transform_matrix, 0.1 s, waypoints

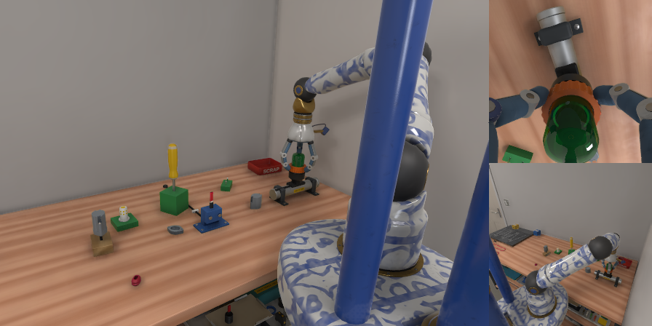R 564 -91 113, 1 0 -100, -86 50 -1, 50, tips 0 -32 146, 29 17 146, -30 17 146. Base. Camera -394 461 506, 88 -33 -34, -34 -94 4
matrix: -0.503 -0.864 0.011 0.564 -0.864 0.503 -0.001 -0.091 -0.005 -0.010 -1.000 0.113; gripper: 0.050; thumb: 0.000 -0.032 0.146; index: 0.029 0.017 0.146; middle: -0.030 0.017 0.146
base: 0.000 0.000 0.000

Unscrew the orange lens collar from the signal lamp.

matrix: -0.519 -0.855 0.011 0.563 -0.855 0.519 -0.001 -0.091 -0.005 -0.010 -1.000 0.114; gripper: 0.038; thumb: 0.000 -0.033 0.146; index: 0.029 0.018 0.146; middle: -0.031 0.017 0.146
